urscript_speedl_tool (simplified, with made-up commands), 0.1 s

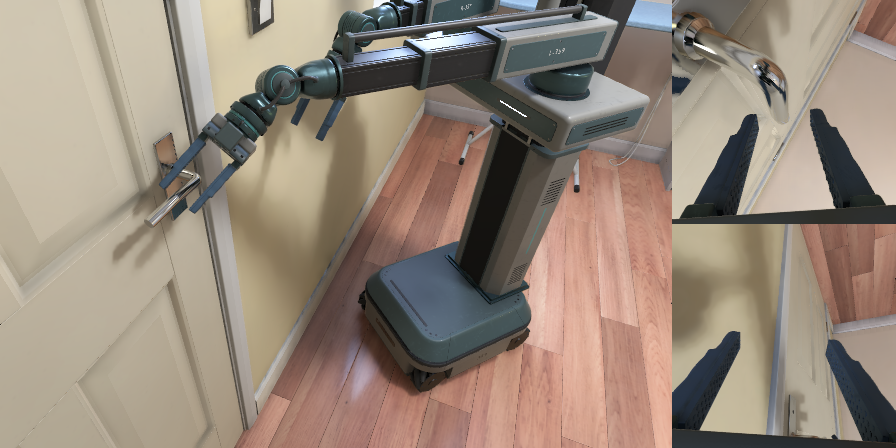R -41 530 952, -43 81 -39, 67 0 -74, 80. L -228 460 594, -61 52 -60, 77 55 -31, 48. Camera 1602, 3 65 76, 100 -4 0

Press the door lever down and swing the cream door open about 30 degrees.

right: speedl(in_tool([0.000, 0.000, 0.000, 0.00, 0.00, 0.00]), a=5)
right: rq_move(0)
left: speedl(in_tool([0.005, -0.010, 0.116, -0.01, 0.46, -0.04]), a=5)
left: rq_move(102)
